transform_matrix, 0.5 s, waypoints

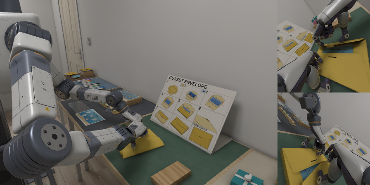R 422 -265 53, 42 24 -87, 76 43 49, 37, tips 15 11 113, 15 83 114, 6 43 74, -10 40 66, -21 39 60. L 467 -185 12, 5 -9 -99, -52 85 -10, 38, tips 15 -11 112, 15 -83 114, 6 -44 74, -10 -40 66, -21 -39 60. Base. Camera -2 -882 547, 54 77 -34, 81 -58 -2
right matrix: -0.496 0.758 0.424 0.422 0.868 0.433 0.243 -0.265 0.001 0.488 -0.873 0.053; gripper: 0.037; thumb: 0.015 0.011 0.113; index: 0.015 0.083 0.114; middle: 0.006 0.043 0.074; ring: -0.010 0.040 0.066; little: -0.021 0.039 0.060
left matrix: -0.851 -0.523 0.053 0.467 -0.525 0.846 -0.089 -0.185 0.001 -0.103 -0.995 0.012; gripper: 0.038; thumb: 0.015 -0.011 0.112; index: 0.015 -0.083 0.114; middle: 0.006 -0.044 0.074; ring: -0.010 -0.040 0.066; little: -0.021 -0.039 0.060
base: 0.000 0.000 0.000

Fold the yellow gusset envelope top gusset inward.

right matrix: -0.358 0.869 0.341 0.419 0.934 0.334 0.130 -0.293 -0.001 0.365 -0.931 0.028; middle: 0.006 0.043 0.075; ring: -0.010 0.040 0.067
left matrix: -0.851 -0.523 0.052 0.468 -0.526 0.846 -0.086 -0.185 0.001 -0.101 -0.995 0.011; gripper: 0.037; thumb: 0.016 -0.011 0.113
